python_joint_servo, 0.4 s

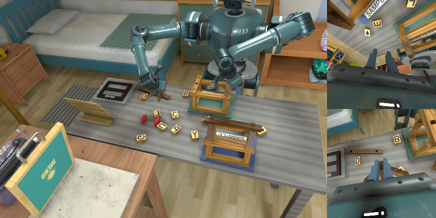R joints 107 45 -119 85 -55 111 32, 388 -296 178, -65 -5 -76, -7 100 -1, 11. L joints 128 12 -121 88 -46 96 13, 404 92 264, -26 28 -92, -73 -68 0, 25. Torso joints 433. Base. Camera 1253 183 1001, -62 -35 -70, -38 92 -12
right.servo_j([1.872, 0.789, -2.072, 1.482, -0.967, 1.931, 0.559])
right.gripper.move(0.011)
left.servo_j([2.234, 0.214, -2.116, 1.544, -0.800, 1.668, 0.219])
left.gripper.move(0.025)
torso.move(0.433)
base.move(0.000, 0.000, 0.000)

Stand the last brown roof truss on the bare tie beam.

right.servo_j([1.893, 0.872, -2.044, 1.632, -0.596, 1.848, 1.029])
right.gripper.move(0.000)
left.servo_j([2.233, 0.215, -2.116, 1.544, -0.801, 1.667, 0.219])
